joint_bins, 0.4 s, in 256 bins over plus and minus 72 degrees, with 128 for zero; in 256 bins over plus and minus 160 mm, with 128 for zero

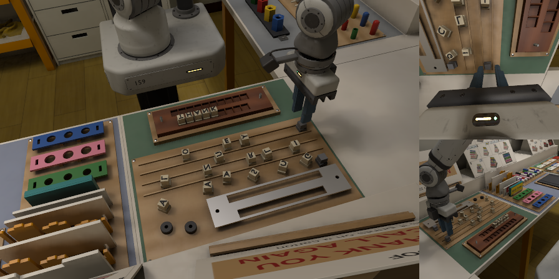R joints -33 29 107 0 45 119, 487 277 856, 0 -1 -100, -100 -7 0, 26. Torso joints 415. Camera 922 -12 1349, -64 13 -75, 27 96 -6

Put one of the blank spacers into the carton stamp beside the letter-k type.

128 130 127 128 127 128 60 128
